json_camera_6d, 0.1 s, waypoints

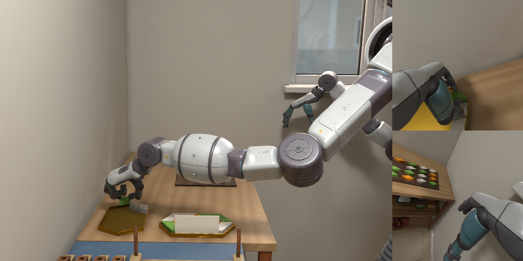R 497 -22 2056, -1 98 20, -83 -12 55, 119, tips 21 -14 152, 30 130 154, 6 130 155. L -245 236 1461, 0 83 56, 100 1 -1, 12, tips 24 -35 133, 26 -79 136, 9 -56 79. Base. Camera 1384, 1 -98 -20
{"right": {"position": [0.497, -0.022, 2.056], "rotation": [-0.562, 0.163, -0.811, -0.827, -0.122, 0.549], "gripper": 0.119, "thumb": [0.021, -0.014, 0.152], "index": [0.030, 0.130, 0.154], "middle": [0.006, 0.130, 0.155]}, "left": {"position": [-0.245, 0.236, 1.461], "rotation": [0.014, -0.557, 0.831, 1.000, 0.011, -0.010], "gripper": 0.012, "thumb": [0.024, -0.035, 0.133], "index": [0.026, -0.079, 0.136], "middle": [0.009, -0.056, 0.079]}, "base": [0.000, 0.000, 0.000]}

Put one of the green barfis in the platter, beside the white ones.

{"right": {"position": [0.496, -0.023, 2.055], "rotation": [-0.564, 0.157, -0.811, -0.826, -0.122, 0.551], "gripper": 0.119, "thumb": [0.021, -0.014, 0.152], "index": [0.030, 0.130, 0.154], "middle": [0.006, 0.130, 0.155]}, "left": {"position": [-0.247, 0.250, 1.464], "rotation": [0.013, -0.556, 0.831, 1.000, 0.010, -0.008], "gripper": 0.000, "thumb": [0.025, -0.041, 0.131], "index": [0.027, -0.072, 0.132], "middle": [0.009, -0.055, 0.080]}, "base": [0.000, 0.000, 0.000]}
